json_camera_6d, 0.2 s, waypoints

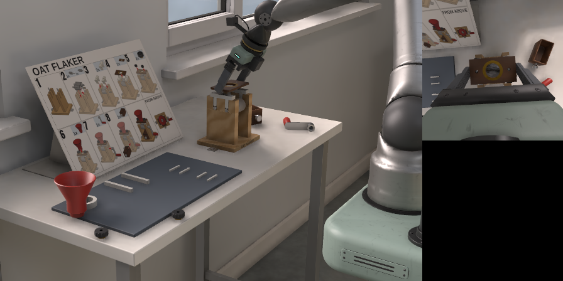R 52 -154 1895, -43 73 54, 54 -27 79, 103. Camera 647, 1 -94 -33
{"arm": {"position": [0.052, -0.154, 1.895], "rotation": [-0.724, -0.631, 0.277, 0.542, -0.274, 0.794], "gripper": 0.103}}

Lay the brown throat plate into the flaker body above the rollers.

{"arm": {"position": [0.052, -0.149, 1.897], "rotation": [-0.724, -0.631, 0.277, 0.542, -0.274, 0.794], "gripper": 0.098}}
